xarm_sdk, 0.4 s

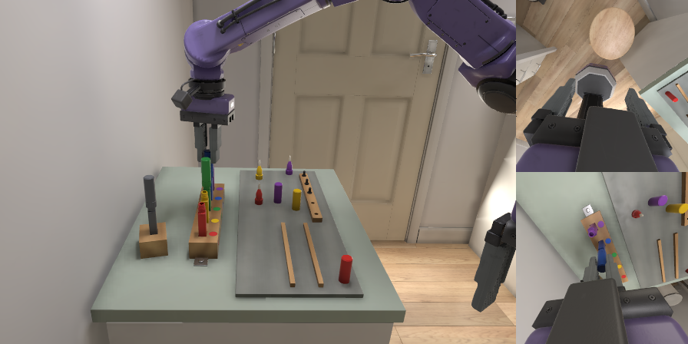R 483 -599 133, 0 -1 -100, -67 74 -1, 17. L 473 -5 165, 0 0 -100, 0 -100 0, 94. Camera 834 57 421, -54 -74 -40, -82 58 3
right.set_servo_cartesian([483.4, -599.2, 133.0, -179.6, -0.2, -137.7])
right.set_gripper_position(152)
left.set_servo_cartesian([473.4, -4.9, 165.2, 179.9, -0.1, 0.0])
left.set_gripper_position(850)

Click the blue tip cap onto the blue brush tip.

right.set_servo_cartesian([483.7, -600.5, 134.7, -180.0, -0.2, -137.8])
right.set_gripper_position(0)
left.set_servo_cartesian([474.8, -6.8, 165.1, 180.0, 0.0, 0.0])
